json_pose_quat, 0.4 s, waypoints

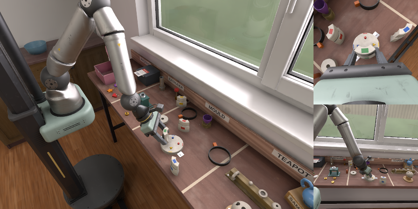R 330 -412 54, 40 -41 -82, -71 -70 0, 55. Base. Camera 19 -872 689, 40 66 -63, 83 -56 -5
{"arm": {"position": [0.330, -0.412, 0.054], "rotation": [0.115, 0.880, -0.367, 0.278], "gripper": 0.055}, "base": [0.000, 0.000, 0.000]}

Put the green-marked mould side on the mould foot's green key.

{"arm": {"position": [0.331, -0.415, 0.044], "rotation": [0.114, 0.882, -0.365, 0.275], "gripper": 0.045}}
